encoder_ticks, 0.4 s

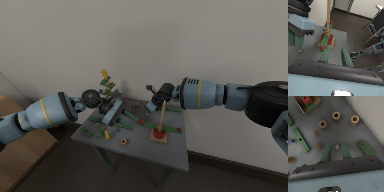R joints 123 20 -110 80 -88 42 9, 632 -21 856, 31 40 -86, 80 -61 0, 29. L joints 102 43 -81 98 -49 55 -68, 480 48 928, -21 -84 -50, -97 25 0, 34. Torso joints 384. Base. Head 0 38. Camera 209 0 1299, 79 0 -62, 0 -100 0
3443,2276,794,2964,1052,2527,2146,29,3210,2533,1121,3164,1491,2677,1274,34,384,0,0,2048,2046,2483

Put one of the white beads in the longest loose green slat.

3413,2267,788,2943,1041,2510,2138,29,3210,2534,1121,3165,1491,2676,1275,34,384,0,0,2048,2046,2483
